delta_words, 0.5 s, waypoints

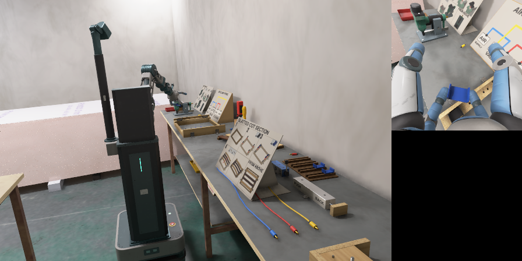R -185 385 2580, 35 60 72, 60 46 -66, 123, tips 0 -94 158, 93 0 158, 0 48 158, -36 0 158. Base. Camera 597, -2 25 97, 100 7 0

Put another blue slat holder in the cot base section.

R right 44 down 48 near 14 ccw 34 close 15t500499500i500500500m500483496r511500497 B500500500
